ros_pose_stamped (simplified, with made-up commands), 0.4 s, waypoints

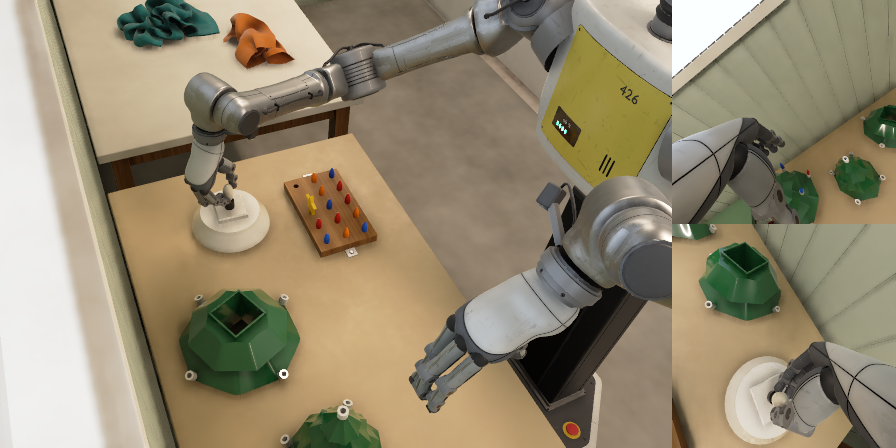R 653 -373 106, -42 -21 -88, 79 41 -47, 18, tips 15 32 134, 25 66 135, 7 66 135, -11 46 60. L 563 300 442, 0 0 -100, -100 0 0, 104, tips 9 10 133, 25 -112 135, 6 -113 135, -11 -113 131. Base. Camera 875 543 1059, -31 -59 -75, -91 41 6
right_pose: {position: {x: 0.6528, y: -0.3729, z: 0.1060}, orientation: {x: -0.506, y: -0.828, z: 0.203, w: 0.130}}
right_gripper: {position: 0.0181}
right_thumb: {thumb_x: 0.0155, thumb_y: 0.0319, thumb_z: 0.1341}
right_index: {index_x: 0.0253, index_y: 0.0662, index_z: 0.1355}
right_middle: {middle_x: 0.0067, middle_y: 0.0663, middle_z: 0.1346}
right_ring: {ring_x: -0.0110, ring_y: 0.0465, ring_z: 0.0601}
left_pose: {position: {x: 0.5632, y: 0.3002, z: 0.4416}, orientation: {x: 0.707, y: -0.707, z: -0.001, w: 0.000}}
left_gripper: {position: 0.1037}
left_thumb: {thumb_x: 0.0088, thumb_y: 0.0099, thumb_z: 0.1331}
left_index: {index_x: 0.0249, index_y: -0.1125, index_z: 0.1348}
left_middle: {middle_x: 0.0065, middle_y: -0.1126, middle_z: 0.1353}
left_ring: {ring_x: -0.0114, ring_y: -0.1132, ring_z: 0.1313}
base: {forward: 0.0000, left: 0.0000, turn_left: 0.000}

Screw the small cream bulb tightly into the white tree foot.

right_pose: {position: {x: 0.6537, y: -0.3751, z: 0.1061}, orientation: {x: -0.775, y: -0.584, z: 0.146, w: 0.193}}
right_gripper: {position: 0.0031}
right_thumb: {thumb_x: 0.0155, thumb_y: 0.0478, thumb_z: 0.1291}
right_index: {index_x: 0.0243, index_y: 0.0600, index_z: 0.1333}
right_middle: {middle_x: 0.0067, middle_y: 0.0616, middle_z: 0.1327}
right_ring: {ring_x: -0.0109, ring_y: 0.0457, ring_z: 0.0608}
left_pose: {position: {x: 0.5634, y: 0.3000, z: 0.4415}, orientation: {x: 0.707, y: -0.707, z: -0.001, w: 0.001}}
